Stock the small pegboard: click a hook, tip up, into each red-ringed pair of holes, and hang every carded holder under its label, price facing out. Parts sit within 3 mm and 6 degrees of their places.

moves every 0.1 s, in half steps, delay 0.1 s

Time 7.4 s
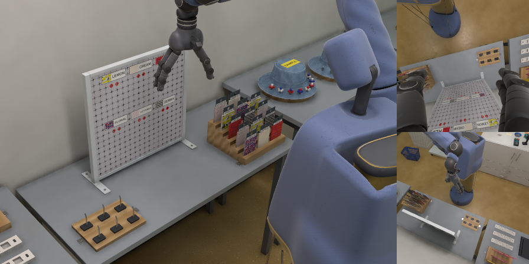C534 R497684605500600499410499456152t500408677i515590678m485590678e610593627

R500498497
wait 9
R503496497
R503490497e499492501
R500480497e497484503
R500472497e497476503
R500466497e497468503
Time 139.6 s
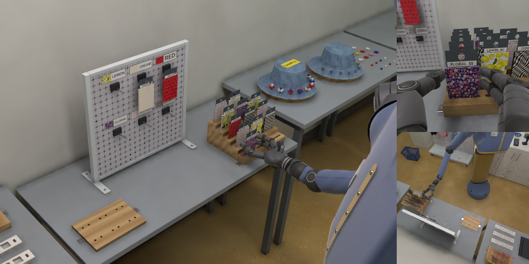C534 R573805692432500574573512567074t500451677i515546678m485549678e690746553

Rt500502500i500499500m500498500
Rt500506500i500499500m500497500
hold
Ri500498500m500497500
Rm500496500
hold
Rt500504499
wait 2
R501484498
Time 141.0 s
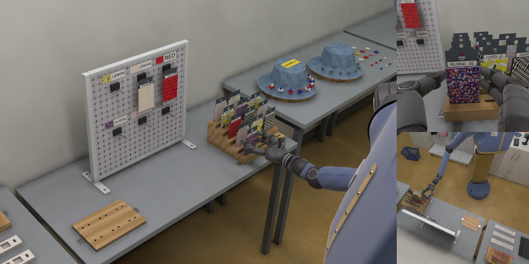C534 R573797692432500574573512567073t500451676i515546678m485549678e696742554

R469442468e513492500
R445468447e497510488
R425484430e479526481
R418494427e469534478
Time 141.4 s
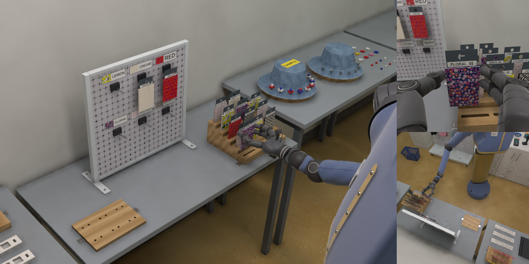C534 R564787684432501574573512567073t500451676i515546678m485549678e697743551

R413496429e461534482
R408496440e450536489
R402494453e441538497
R399496461502498501500e433538501
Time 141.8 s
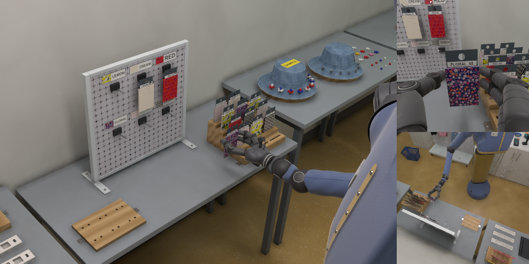C534 R544787670433500574573512567073t500451676i515546678m485549678e687751547

R396494464e428536501
R396494466e425534502
R395494465e420532501
R395494465e418530501
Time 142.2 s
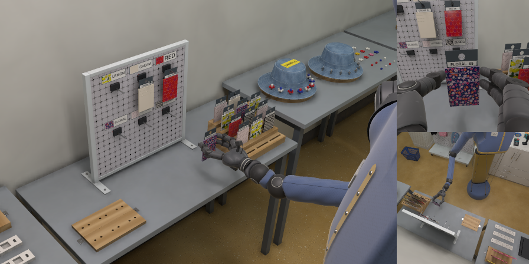C534 R521787662432499574573512567073t500451676i515546678m485549678e670759547

R396494466e416528500
R398496468e416526497
R398492468e411522496
R398494465e410520495
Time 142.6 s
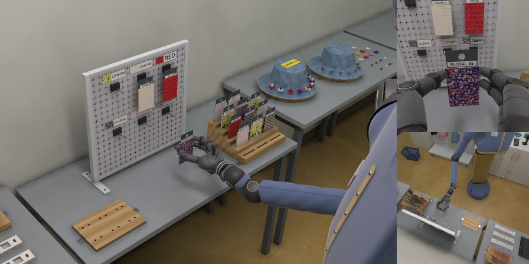C534 R500786656432499574573512567073t500451676i515546678m485549678e656764546

R396494466e408518494
R396494466e405516491
R396492466e405512491
R401494467e406508490
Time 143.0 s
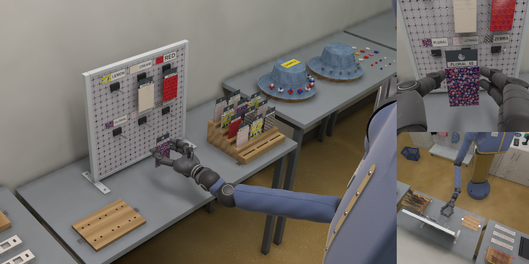C534 R474786648432499574573512567073t500451676i515546678m485549678e630769543

R408494471e411504490
R421494474e424500493
R441494478e438498494
R461496485
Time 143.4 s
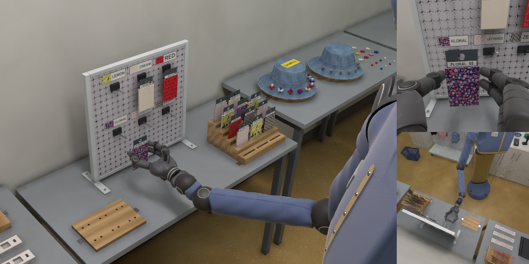C534 R454786643432499574573512567073t500451676i515546678m485549678e613770540

R477496490
hold
R498494496
hold
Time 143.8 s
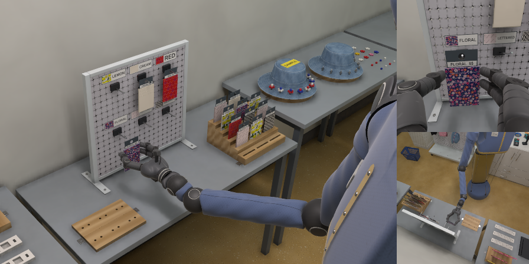C534 R450786641432500573573512567073t500451676i515546678m485549678e610770539

hold
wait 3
R504496498
hold
hold
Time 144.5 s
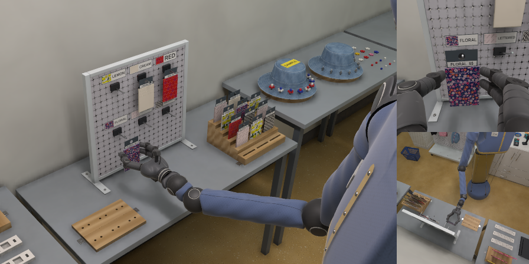C534 R450786641432500573573512567073t500451676i515546678m485549678e611770539

hold
R495496506
R488496516501502498500
R480496525
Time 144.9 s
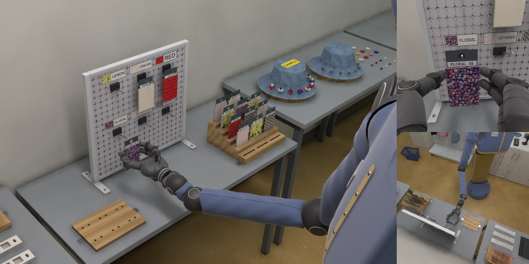C534 R449786643432500574573511567073t500451676i515546678m485549678e608769540

R478500528
R478502528
R479506524
R477502523e462486519
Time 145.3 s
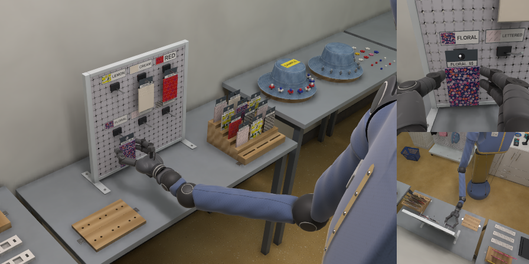C534 R443787650433500574573511567073t500451676i515546678m485549678e601767543

R478502521e464484520
R482500516e468488515
R489500511
R493496505
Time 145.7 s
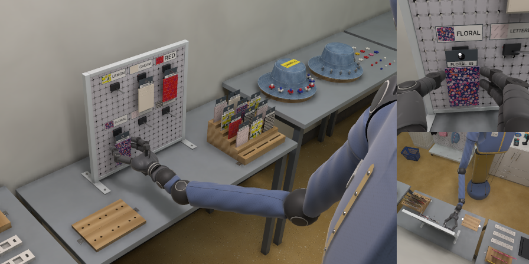C534 R439788654433500574573511567073t500451676i515546678m485549678e595765545

R500494500t500503500m500497500
Rt500501500i500499500m500499500
Rt500499500i500501500m500501500
Rt500498500i500502500m500502500
Rt500497500i500504500m500504500
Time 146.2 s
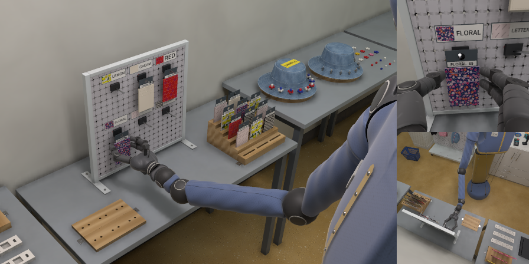C534 R439788654433500574573511567075t500450677i515546678m485550678e595765546

Rt500496500i500505500m500505500
Rt500494500i500508500
Ri500506500
Rt500497500
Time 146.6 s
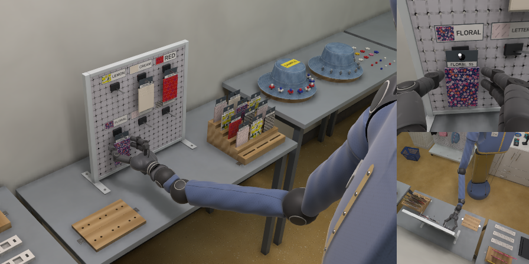C534 R439788654433500574573511567085t500446677i515552678m485554678e595765546

hold
hold
hold
R510496487
R521494476
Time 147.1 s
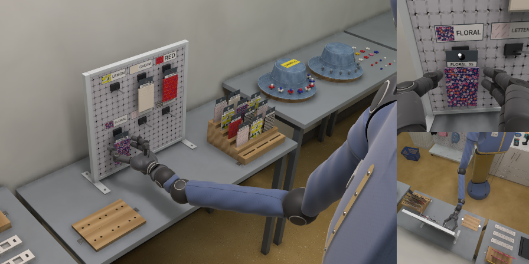C534 R439788654433500574573511567088t500444677i515554678m485555678e595765546

R538492459
R552490447
R570494453e575518483
R582496471t500501500e583510495
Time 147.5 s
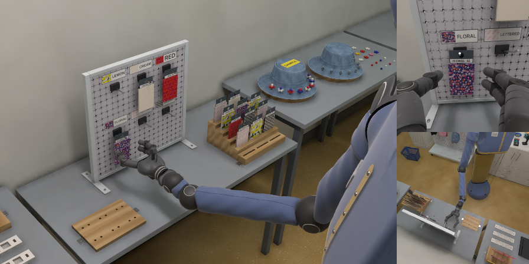C534 R451787644433501574574511567088t500444677i515554678m485555678e610769540

R592500499500500500500t500504500i500498500m500497500e587504505
R601502521t500502500m500498500e591498514
R603502531500500500500t500503500m500497500e590492518
R606502533t500499500m500499500e590486518
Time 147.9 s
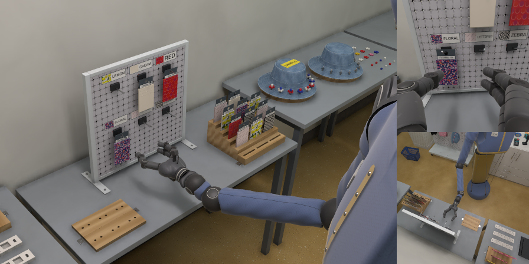C534 R472788648433502574574511567084t500446677i515553678m485553678e631769542

R605500532500500500500e589484517
R602500532t500499500m500501500e586482517
R602502532500500500500
R604502534498500499500
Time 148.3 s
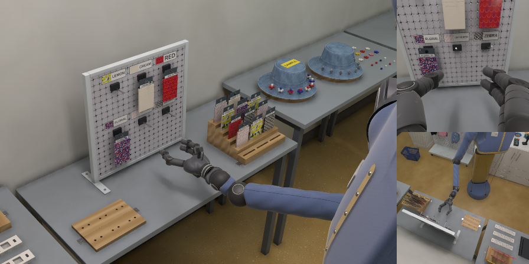C534 R495789655433502574573511567085t500446677i515553678m485553678e651765546

R605502532
R602500532e578470514
R602504532500500500500e577466515
R602502532e573466511
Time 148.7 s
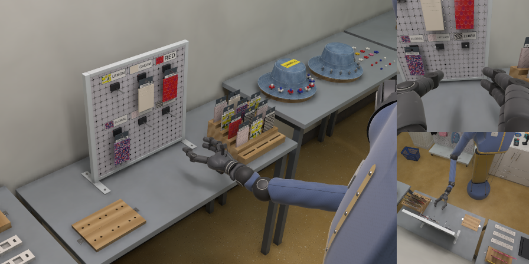C534 R518791663432503573573511567085t500446677i515553678m485553678e670759548

R602502532500500500500
R602502532498500499500
R602502535
R601502539e555464511
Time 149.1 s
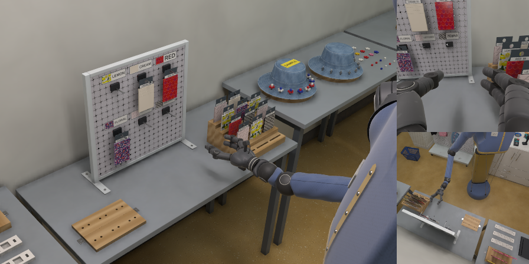C534 R541792671432505573573512567085t500446677i515553678m485553678e685751549

R598504547e549464516
R590506554e536468516
R586508563e522472520
R582510567e514476524
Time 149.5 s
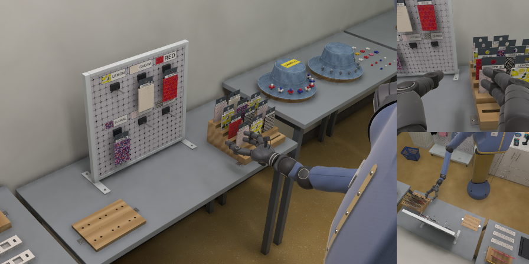C534 R561794683432504573573512567085t500446677i515553678m485553678e695743553

R577510571e507480526
R578508572e502482527
R579508571498502499500e499480530
R578508572e494482531
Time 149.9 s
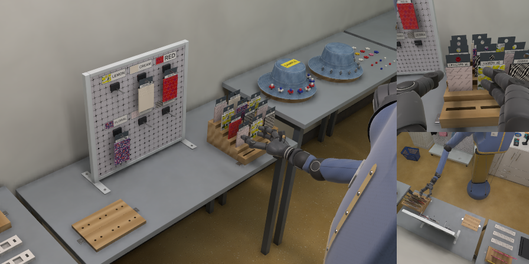C534 R579797700432505573573512567085t500446677i515553678m485553678e697738559

R578510572e487486533
R578508572e483488535
R575508567e479488537
R570508563
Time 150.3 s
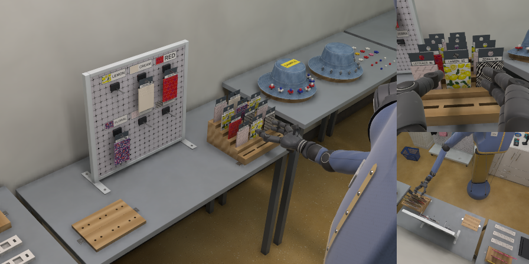C534 R594799714432505573573512567085t500446677i515553678m485553678e695736564

R557504553
R546504539
R530500526
R517498514
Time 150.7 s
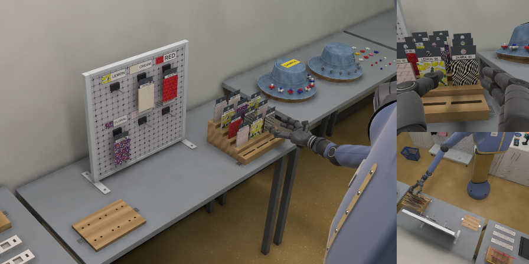C534 R606801726432505573573512567085t500446677i515553678m485553678e691733570

R508496503
R503496500
hold
hold
hold
